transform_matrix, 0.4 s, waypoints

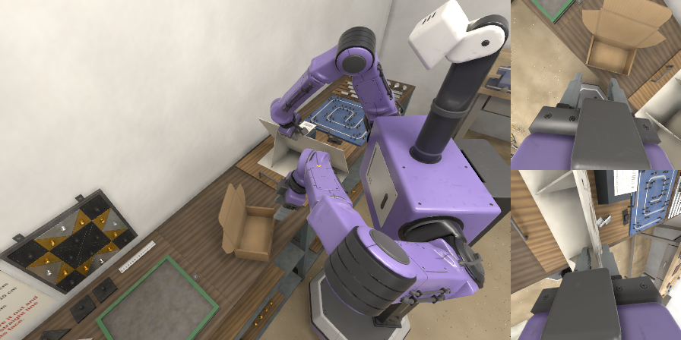R 343 -403 259, -29 -41 -86, -50 -71 50, 24. L 407 23 312, 43 -1 -90, -2 -100 0, 50. Base. Camera 386 493 976, 12 -69 -72, -99 -8 -9
right matrix: 0.818 -0.498 -0.290 0.343 -0.576 -0.707 -0.411 -0.403 0.000 0.502 -0.865 0.259; gripper: 0.024
left matrix: 0.901 -0.017 0.434 0.407 -0.014 -1.000 -0.008 0.023 0.434 0.001 -0.901 0.312; gripper: 0.050
base: 0.000 0.000 0.000

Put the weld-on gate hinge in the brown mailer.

right matrix: 0.818 -0.501 -0.284 0.342 -0.575 -0.705 -0.414 -0.404 0.007 0.502 -0.865 0.256; gripper: 0.020
left matrix: 0.901 -0.016 0.434 0.407 -0.014 -1.000 -0.008 0.023 0.434 0.001 -0.901 0.312
